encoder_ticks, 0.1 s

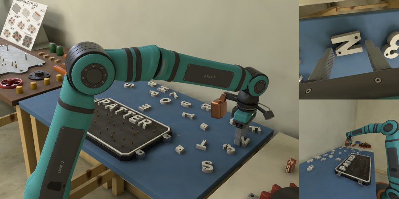R joints 50 14 91 0 75 -125, 534 -560 18, 0 0 -100, -96 26 0, 58. Camera -517 -557 652, 85 29 -44, 34 -94 4
2614,2208,3085,2049,2897,631,58

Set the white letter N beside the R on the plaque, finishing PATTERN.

2614,2209,3088,2049,2892,631,58
